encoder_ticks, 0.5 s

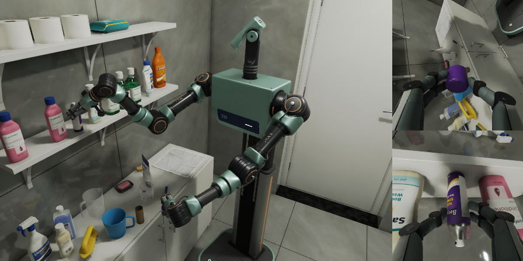R joints 59 14 84 -35 -107 -54, 643 -498 646, 31 -71 -63, 92 39 2, 34, tips 0 -26 144, 12 26 146, -12 26 146. L joints 42 -14 42 -139 100 77, 521 -73 284, -37 -72 -59, 24 54 -81, 33, tips 0 26 145, 12 -24 146, -12 -25 146. Torso joints 880. Camera 1095 618 1135, -65 -59 -47, -67 74 0
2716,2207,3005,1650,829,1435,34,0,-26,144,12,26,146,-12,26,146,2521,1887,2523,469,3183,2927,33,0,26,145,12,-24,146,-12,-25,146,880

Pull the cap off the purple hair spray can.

2715,2207,3006,1651,829,1435,21,0,-24,144,12,24,145,-12,25,146,2520,1887,2525,469,3183,2928,18,0,-5,132,12,1,137,-12,0,137,880
